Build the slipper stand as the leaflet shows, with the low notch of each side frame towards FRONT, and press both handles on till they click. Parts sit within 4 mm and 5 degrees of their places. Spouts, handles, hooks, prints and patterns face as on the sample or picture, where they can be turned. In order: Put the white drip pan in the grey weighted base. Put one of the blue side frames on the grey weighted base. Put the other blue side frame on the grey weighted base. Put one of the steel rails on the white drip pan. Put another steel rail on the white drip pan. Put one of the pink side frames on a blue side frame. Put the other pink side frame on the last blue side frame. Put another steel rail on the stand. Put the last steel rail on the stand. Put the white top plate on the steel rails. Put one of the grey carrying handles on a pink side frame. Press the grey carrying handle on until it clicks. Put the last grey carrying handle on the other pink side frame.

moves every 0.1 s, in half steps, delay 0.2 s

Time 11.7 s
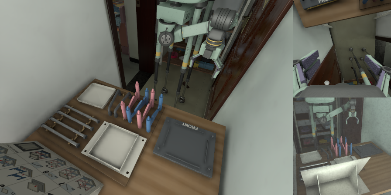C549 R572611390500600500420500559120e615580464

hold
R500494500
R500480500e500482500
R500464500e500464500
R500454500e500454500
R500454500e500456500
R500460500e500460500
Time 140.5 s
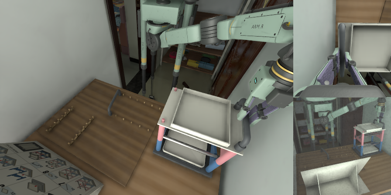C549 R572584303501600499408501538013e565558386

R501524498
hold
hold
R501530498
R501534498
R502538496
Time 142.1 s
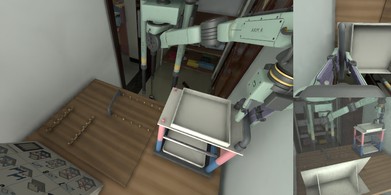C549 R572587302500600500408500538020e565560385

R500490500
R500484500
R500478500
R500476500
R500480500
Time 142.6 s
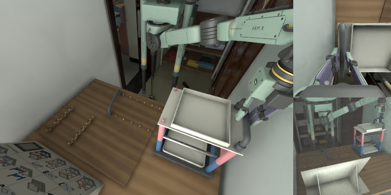C549 R572584302500600500408500538020e563559384

R502486501
R502494501
R500498500
hold
R500500500502500501480
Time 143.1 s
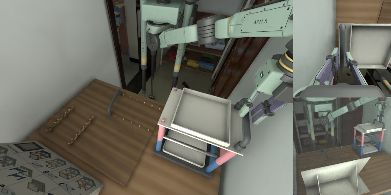C549 R572580302500600500408500538020e560557383

hold
hold
hold
hold
hold
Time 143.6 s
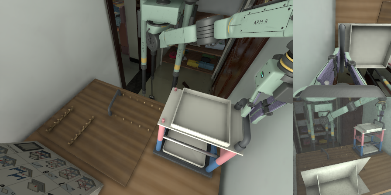C549 R572580302500600501408499538008e559557383

R500504500
R500508500
R500510500
R501516498e509500509
R501520498
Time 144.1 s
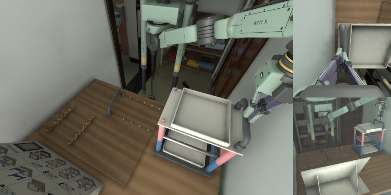C549 R572580303500600501408499538000e560557383

R501524498
R501528498
R502534496
R504538497
R504544496
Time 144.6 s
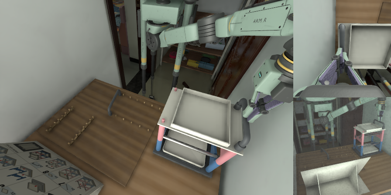C549 R572580303500600499408500538000e561557384

R504546496
hold
hold
hold
R507524495
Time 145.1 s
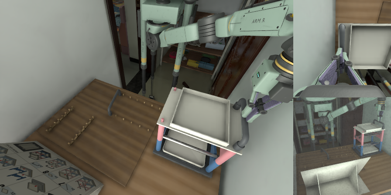C549 R571581303500600500408501538000e562557384

R507504495502500501522
R504490497
R496478503
R478472513
R456476525
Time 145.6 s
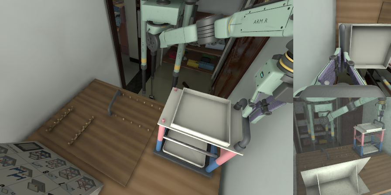C549 R572579303500600500408500538012e560557383

R433488540500498500500e546480547
R414502551e551482555
R406514558502496501500
R404518557501496503500e541512530
R407522556501496503500
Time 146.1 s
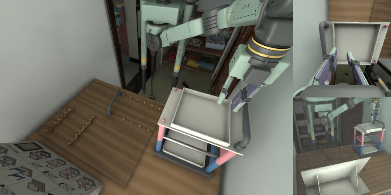C549 R556576312501600500407501537028e567552392

R407524556501496503500
R404526557501496503500
R407528556501496503500e512516499
R405530555502494501500e505522489
R405532555e498514486
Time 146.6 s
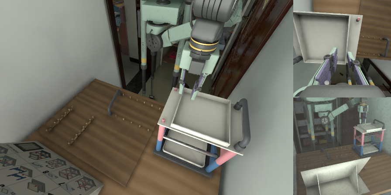C549 R528583329501600499406501533028e575555398

R405532555501496503500e492502489
R408530555501494503500e487496489
R409532553e481494484
R406534554502496501500e476492481
R409538553502496501500e474510467
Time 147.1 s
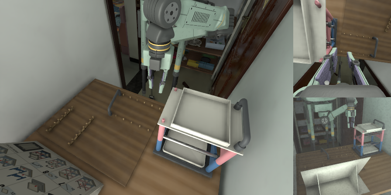C549 R506591342501600500404501529028e574556396

R411540554501496503500e470524456
R411542552501496503500
R411546554499496502500e456520453
R413548553500496500500e450528448
R415554549502496501500
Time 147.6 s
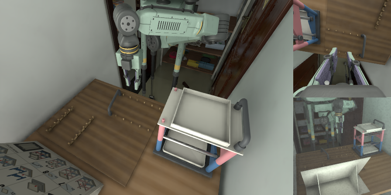C549 R482601356500600500403500525028e566558387

R420560547
R423566547499498502500e442538451
R430574541499498502500e444548452
R440582535e447538462
R455584527e462530474
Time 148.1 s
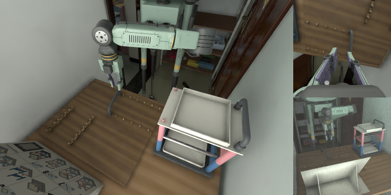C549 R460617369501600500403501522028e551564374

R473576518e478528482
R487560509
R495538502
R500518500
R503506499500498500500
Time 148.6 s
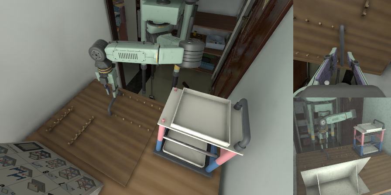C549 R451637374500600500402500522028e541573367

hold
hold
hold
R500508500
R500520500
R502536501
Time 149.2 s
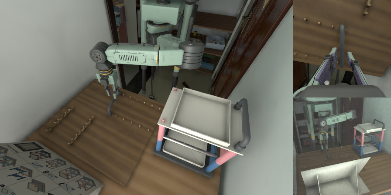C549 R452638374500600500402500521028e541574367

R502544501
R500538500
R500526500e501506498
R500512500
hold
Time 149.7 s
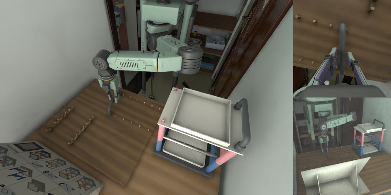C549 R452647374500600500402500521028e541579366

R500500500
R500500500500500500472
hold
hold
hold
hold
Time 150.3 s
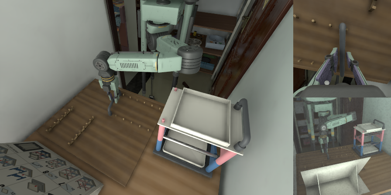C549 R452648374500600500402500521021e541579366

hold
hold
hold
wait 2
R500488500
R501472498
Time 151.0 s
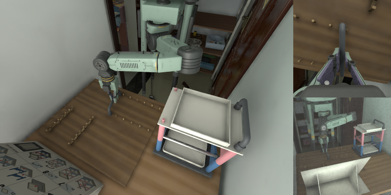C549 R452648374500600500402500521013e541579366

R507446495
R516426490
R534416477e538466523
R550416462500502500500e552468530
R561422454500504500500e555476532
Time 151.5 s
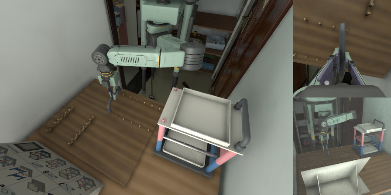C549 R453638373500600500402500521013e544575368

R565426450500506500500e554484531
R568432449501506498500e550488530
R571436448501506498500e546490530
R572438445500506500500e541492530
R572438445500506500500
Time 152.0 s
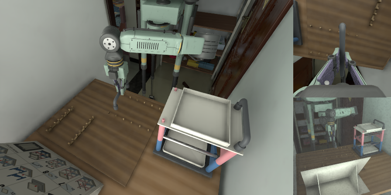C549 R470617361500600500403499525013e558569376

R572438446499506497500
R572438446499506497500
R572438446498506499500e519486521
R572438445498508499500e513478522
R572440446e508458529
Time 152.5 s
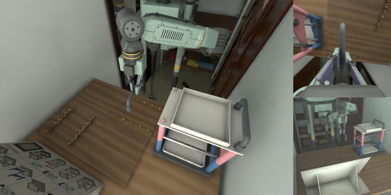C549 R491598345499600501405499531013e568567384

R574440445499506497500e503458526
R575442444498506499500e497470514
R572450446500504500500e495484506
R562462453498504499500e493488501
R547480463e495490502
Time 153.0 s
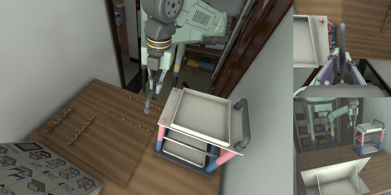C549 R511581331499600500407499537013e569559389

R530498477e499496502
R514512489e504504500
R504516497e506506501
R501510498
hold
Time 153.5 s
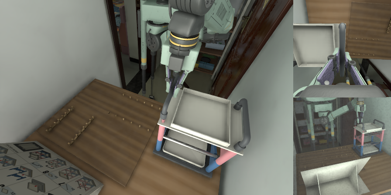C549 R520578324500600500408500538013e568558389

hold
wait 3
R499502502
R499504502501500498500
R500506500
R500508500
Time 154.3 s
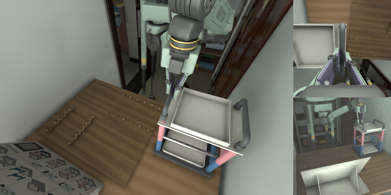C549 R521580324500600500408500538013e569559389

R500510500
R500510500
R500512500
R500512500
R500510500
